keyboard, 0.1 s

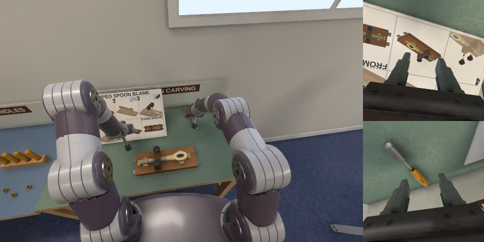R 57 668 603, -20 86 48, -98 -16 -11, 56. L -304 652 476, -15 79 59, -97 0 -25, 50. Base. Head 0 50. Camera 773, 0 77 64, 100 0 0

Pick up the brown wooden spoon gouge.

R> d5 f5 w14 i3 q4 l2
